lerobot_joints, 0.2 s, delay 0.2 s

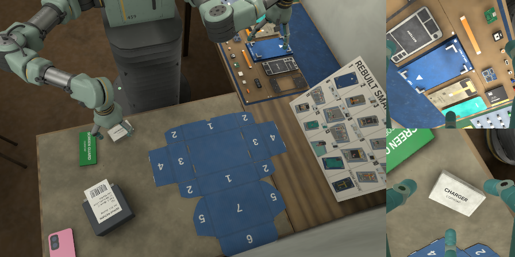R joints 105 36 -102 92 -111 106 89, 534 -199 912, 0 0 -100, -37 93 0, 95, tips 0 -56 146, 48 28 147, -48 28 147. L joints 105 -6 74 114 26 124 115, 325 467 1001, 0 0 -100, 0 -100 0, 142, tips 0 82 147, 71 -41 147, -71 -41 147. Torso joints 255. Base. Camera 963 -97 1769, -38 18 -91, 28 96 7
{"right_j1.pos": 105.5, "right_j2.pos": 36.1, "right_j3.pos": -101.6, "right_j4.pos": 91.9, "right_j5.pos": -111.0, "right_j6.pos": 105.6, "right_j7.pos": 89.2, "right_grip.pos": 67, "right_thumb_x.pos": 0.0, "right_thumb_y.pos": -56.3, "right_thumb_z.pos": 146.4, "right_index_x.pos": 48.1, "right_index_y.pos": 27.6, "right_index_z.pos": 146.8, "right_middle_x.pos": -48.1, "right_middle_y.pos": 27.6, "right_middle_z.pos": 146.8, "left_j1.pos": 104.8, "left_j2.pos": -6.5, "left_j3.pos": 73.7, "left_j4.pos": 113.9, "left_j5.pos": 25.7, "left_j6.pos": 124.3, "left_j7.pos": 115.3, "left_grip.pos": 100, "left_thumb_x.pos": 0.0, "left_thumb_y.pos": 82.0, "left_thumb_z.pos": 146.6, "left_index_x.pos": 71.1, "left_index_y.pos": -41.1, "left_index_z.pos": 146.5, "left_middle_x.pos": -71.1, "left_middle_y.pos": -41.0, "left_middle_z.pos": 146.5, "t1.pos": 254.5, "forward.pos": 0.0, "left.pos": 0.0, "turn_left.pos": 0.0}

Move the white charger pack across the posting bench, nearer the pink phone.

{"right_j1.pos": 104.6, "right_j2.pos": 36.3, "right_j3.pos": -101.6, "right_j4.pos": 92.4, "right_j5.pos": -111.4, "right_j6.pos": 104.8, "right_j7.pos": 89.8, "right_grip.pos": 64, "right_thumb_x.pos": 0.0, "right_thumb_y.pos": -51.3, "right_thumb_z.pos": 146.4, "right_index_x.pos": 45.1, "right_index_y.pos": 25.6, "right_index_z.pos": 146.8, "right_middle_x.pos": -45.1, "right_middle_y.pos": 25.6, "right_middle_z.pos": 146.8, "left_j1.pos": 104.8, "left_j2.pos": -6.5, "left_j3.pos": 73.7, "left_j4.pos": 113.9, "left_j5.pos": 25.7, "left_j6.pos": 124.3, "left_j7.pos": 115.3, "left_grip.pos": 100, "left_thumb_x.pos": 0.0, "left_thumb_y.pos": 82.0, "left_thumb_z.pos": 146.6, "left_index_x.pos": 71.1, "left_index_y.pos": -41.1, "left_index_z.pos": 146.5, "left_middle_x.pos": -71.1, "left_middle_y.pos": -41.0, "left_middle_z.pos": 146.5, "t1.pos": 254.5, "forward.pos": -0.1, "left.pos": 0.1, "turn_left.pos": 0.0}
